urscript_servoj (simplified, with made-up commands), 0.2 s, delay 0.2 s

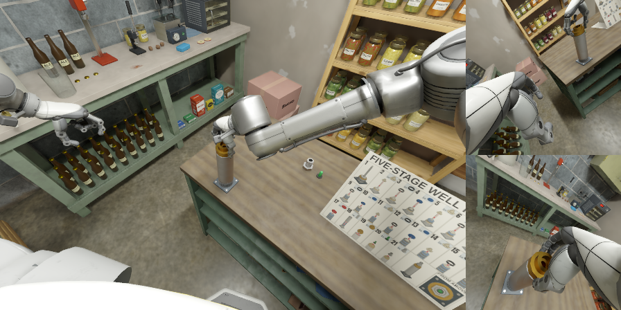R joints 99 22 -107 106 42 -42 89, 554 181 215, -1 1 -100, 70 71 0, 54, tips 13 14 134, 26 83 135, 7 84 135, -11 43 69. L joints -32 86 28 107 109 -56 -30, 434 599 253, -4 -6 -100, -86 50 0, 37, tips 13 -14 128, 16 -88 129, 7 -47 80, -11 -43 71. Torso joints 873. Base. Camera 129 26 708, 62 18 -76, 28 -96 0
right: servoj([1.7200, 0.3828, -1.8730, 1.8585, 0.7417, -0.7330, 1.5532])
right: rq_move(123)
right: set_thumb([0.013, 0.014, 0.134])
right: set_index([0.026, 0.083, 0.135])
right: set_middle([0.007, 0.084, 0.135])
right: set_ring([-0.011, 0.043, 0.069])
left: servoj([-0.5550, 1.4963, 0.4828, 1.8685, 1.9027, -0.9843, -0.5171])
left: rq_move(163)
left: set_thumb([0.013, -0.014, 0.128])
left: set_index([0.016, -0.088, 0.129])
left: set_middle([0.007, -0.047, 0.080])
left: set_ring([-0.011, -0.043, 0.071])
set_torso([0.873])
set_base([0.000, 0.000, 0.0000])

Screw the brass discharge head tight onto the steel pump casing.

right: servoj([1.7144, 0.1904, -1.7603, 1.7970, 0.9661, -1.3964, 2.2248])
right: rq_move(160)
right: set_thumb([0.013, 0.029, 0.132])
right: set_index([0.025, 0.074, 0.134])
right: set_middle([0.007, 0.073, 0.133])
right: set_ring([-0.011, 0.043, 0.065])
left: servoj([-0.5526, 1.4962, 0.4763, 1.8686, 1.9006, -0.9802, -0.5176])
left: set_ring([-0.011, -0.044, 0.070])
set_torso([0.875])
set_base([0.000, 0.000, -0.0005])
